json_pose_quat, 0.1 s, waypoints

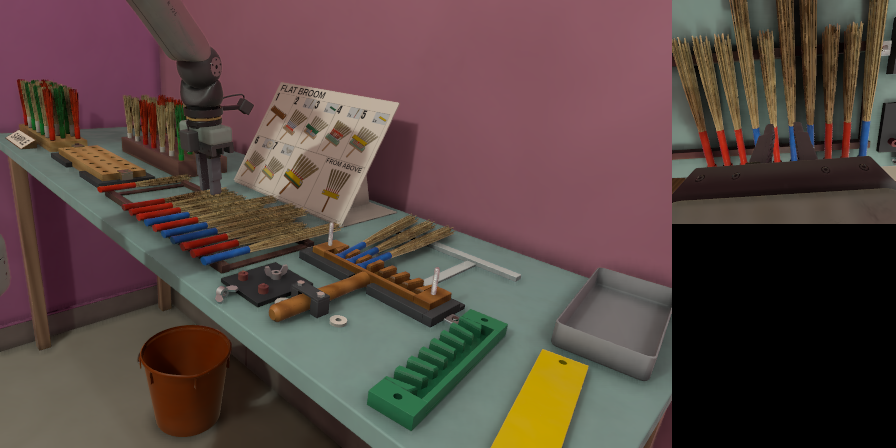R 391 424 96, 7 5 -100, 63 -78 0, 25. Camera 513 -521 373, 13 93 -34, 99 -11 8
{"arm": {"position": [0.391, 0.424, 0.096], "rotation": [0.014, -0.942, -0.332, -0.042], "gripper": 0.025}}

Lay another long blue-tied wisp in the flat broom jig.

{"arm": {"position": [0.348, 0.443, 0.085], "rotation": [0.013, -0.933, -0.356, -0.043]}}
